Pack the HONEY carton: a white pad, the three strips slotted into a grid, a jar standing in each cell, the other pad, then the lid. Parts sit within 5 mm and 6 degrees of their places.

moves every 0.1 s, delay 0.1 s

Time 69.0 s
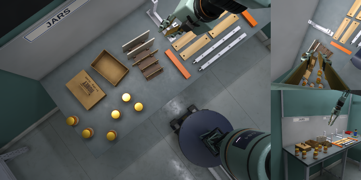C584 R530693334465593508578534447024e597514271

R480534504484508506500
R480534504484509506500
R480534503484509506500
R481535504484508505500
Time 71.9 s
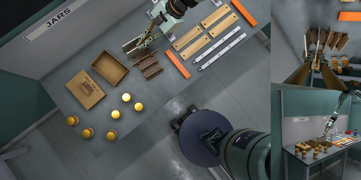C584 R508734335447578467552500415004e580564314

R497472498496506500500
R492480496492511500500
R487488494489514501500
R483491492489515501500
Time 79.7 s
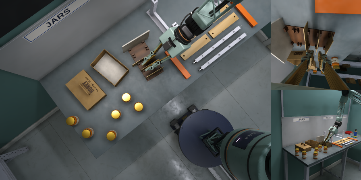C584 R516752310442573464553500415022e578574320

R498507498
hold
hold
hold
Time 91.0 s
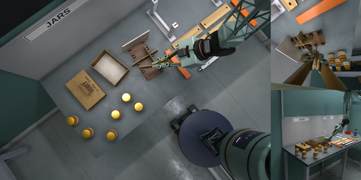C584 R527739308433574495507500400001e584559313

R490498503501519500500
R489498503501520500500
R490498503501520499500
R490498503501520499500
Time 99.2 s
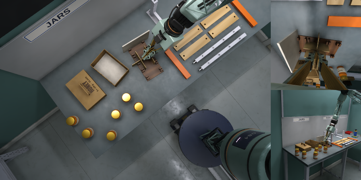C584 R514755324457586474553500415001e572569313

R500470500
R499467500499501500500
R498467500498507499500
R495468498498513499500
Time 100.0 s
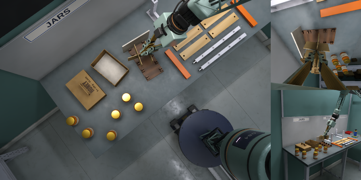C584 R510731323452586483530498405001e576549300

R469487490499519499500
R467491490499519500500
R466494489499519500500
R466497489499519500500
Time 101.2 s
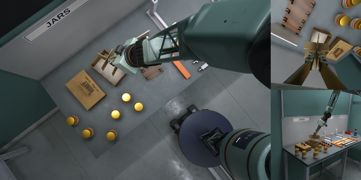C584 R471727310455588517450491414001e548545268

R488515496500511500500
R494513499500508500500
R497509500500506500500
hold
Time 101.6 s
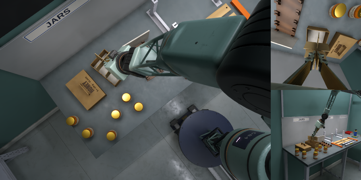C584 R465732308459588522438491422001e541550264

R500502500
hold
hold
R501507500
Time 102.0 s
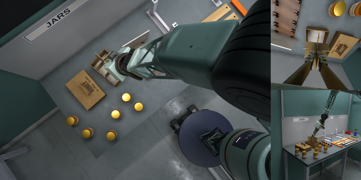C584 R465734308459588523436490424001e540551263

R501514500
R500516503
R500512505
R500509504
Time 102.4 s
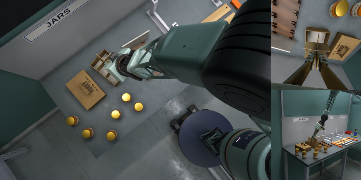C584 R465738309459588523436491424001e538554265

R500509501
R499509498503500500500
R499510496507500499500
R499515495508501498500
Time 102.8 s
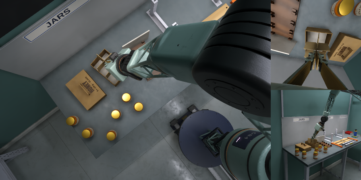C584 R465742309459588524436491424001e536558266

R500519496508501498500
R501522498
R500521499
R500515499
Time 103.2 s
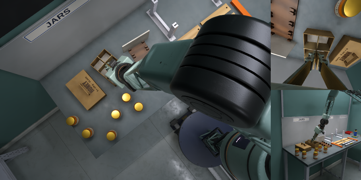C584 R465750308461586533435500424001e529564263

R499507499
hold
hold
hold
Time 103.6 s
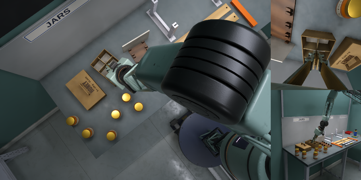C584 R465754308461586533435500424001e527568263

hold
R501500500500500500510
R501500500500500500508
hold
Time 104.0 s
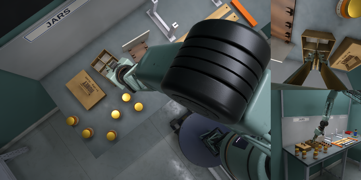C584 R465754308461586533435500424001e527568264

hold
R500493500
R500479500
R504472493501501501540
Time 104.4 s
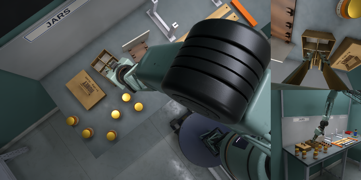C584 R465753308461586533435500424014e527567263

R511475480503504502540
R518484466504506503540
R522489459505507504540
R525492456505507504535
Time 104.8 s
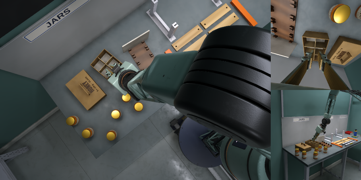C584 R469743300460584537432500427027e529558255

R525495455505507503500
R525496455505508503500
R525496456505508503500
R524498458505507503500
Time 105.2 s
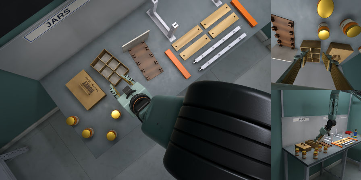C584 R479740281459578547425500434062e524556239

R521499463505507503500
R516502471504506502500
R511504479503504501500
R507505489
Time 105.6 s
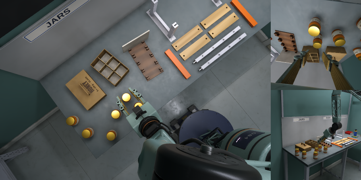C584 R489739265459573555419499442062e515560218

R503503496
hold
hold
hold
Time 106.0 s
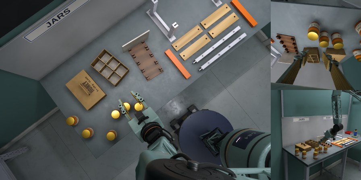C584 R490740263460572557418500442062e514561217

R500500498500495500500
R501499496500490500500
R501499495500485500500
R501499494499483500500
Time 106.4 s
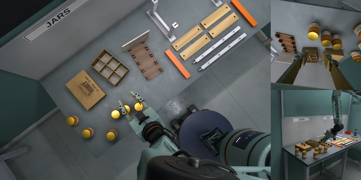C584 R490740262457572554422500437062e515561219

R501499494499482500500
R501498494499481500500
R500499493499481500500
R501499494498481500500
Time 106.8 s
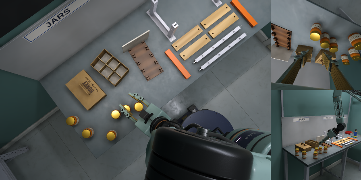C584 R490739259445573542440501420062e517561229

R501499493498481500500
R502499493498480501500
R501499493498480501500
R501500494498480500500
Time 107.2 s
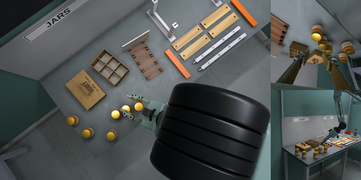C584 R491738256437573526464501407062e522561243

R501500493498481500500
R501501494498481500500
R501503496499483501500
R502504498499485500500
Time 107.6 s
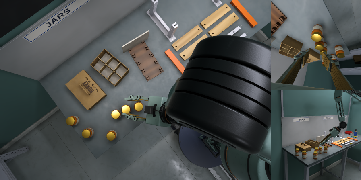C584 R491738253433574508489501401062e528560257

R501504498498488500500
R500502500498492500500
R501501500499496500500
hold
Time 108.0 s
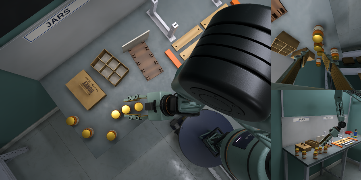C584 R491740253432573496506500400062e533561266

hold
hold
R496508497499499501500
R493515494
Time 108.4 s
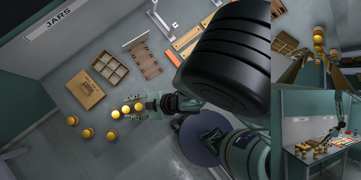C584 R491740253432573495507500400062e533561266

R491520495
R493519497500499500472
R496513499
R498507500
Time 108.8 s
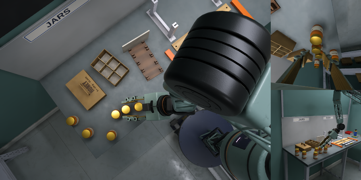C584 R488747251432573494508499400062e528569267

hold
hold
hold
hold
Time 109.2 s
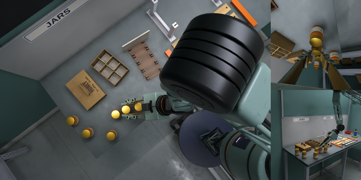C584 R488749251432573493509499400044e527571267

hold
R500487500
R500474500
R500462501
R499456502
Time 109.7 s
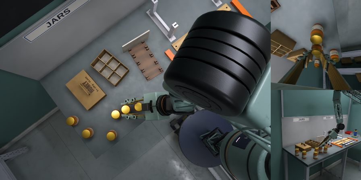C584 R488744251432573494509499400044e529565266

R497450505500500500500
R495447509
R491448514
R487451520
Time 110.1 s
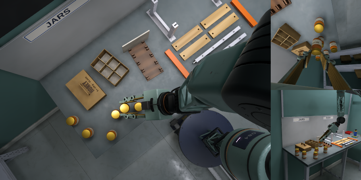C584 R486721254432573494508499400044e548538257

R483456527
R479463534
R475474540
R472482544
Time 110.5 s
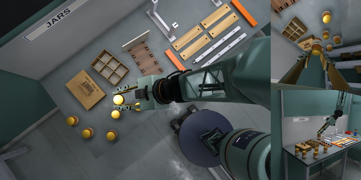C584 R480705264433574493509499400044e559528255

R471491546
R471498546
R471504546
R470508545
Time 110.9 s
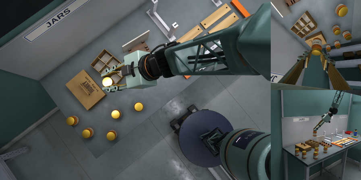C584 R468701283433574492510498400044e561529262

R472514544
R473520542
R475529538
R479536532
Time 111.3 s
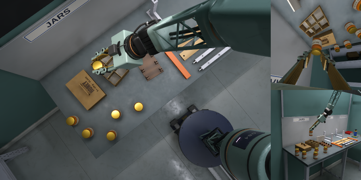C584 R456706302433574492510498400044e556540272

R485539522
R491538512
R496531505
R499522501
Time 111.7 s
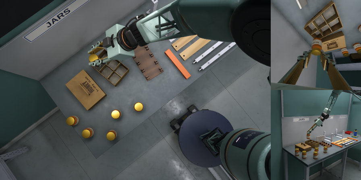C584 R449722313432573493509499400044e549556282

R500511499
hold
hold
hold
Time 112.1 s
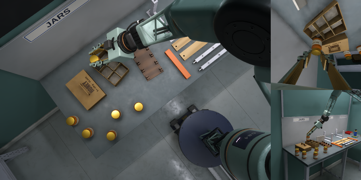C584 R449728313432573494508499400044e546561284

R501505498
R501511498
R501515499500500501500
R501518499
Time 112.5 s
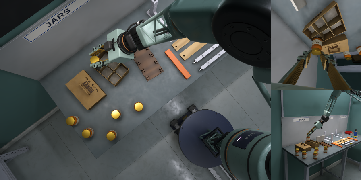C584 R449730313432573494508499400044e546562284

R501524499
R500529500
R500526500
R501520500
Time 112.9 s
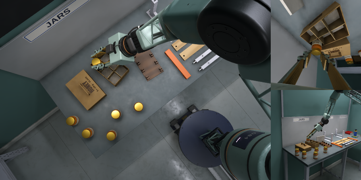C584 R449740313432573493509499400044e542570288

R501512500
R500506500
R500501500
R500501500500500499510
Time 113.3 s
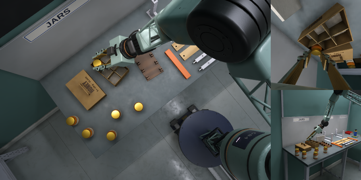C584 R449746313431572494509499400044e540575289

R500501500500500500506
hold
R500500500
hold
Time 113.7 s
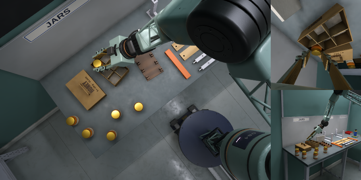C584 R449747313432573494509499400050e540575289

hold
R500488500
R502478498500500500512
R513477488500497499500
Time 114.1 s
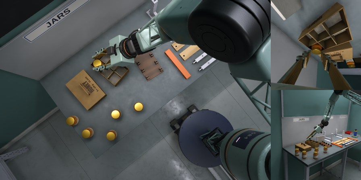C584 R449742313431572494508500400050e542571288

R525486476500493499500
R533492468500491500500
R539496463500490500500
R540498461499489499500
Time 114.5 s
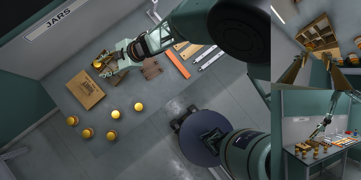C584 R460737302432573489517501401062e545565286

R541500461499488499500
R541500461499488499500
R541501460498488499500
R541501459498488498500
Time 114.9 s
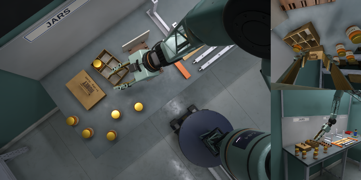C584 R479737284435573479533502406062e550559287

R541502460498488498500
R541502460498487498500
R540503461498488499500
R537504464498489499500
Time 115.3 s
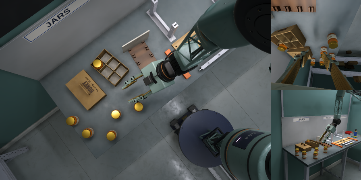C584 R494737269440574470546502411062e552557287

R532505469499490499500
R524506477499492498500
R516507484498494498500
R508505492
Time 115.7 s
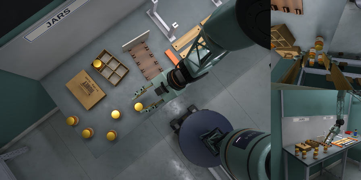C584 R506739258444574464555501416062e553558289

hold
hold
hold
R497509498
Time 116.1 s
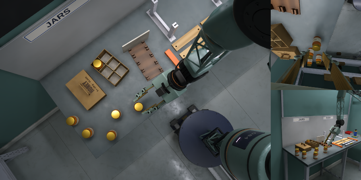C584 R507740257445574462557500418062e553559290

R494517496
R492521496
R494518496500500500472
R497512497
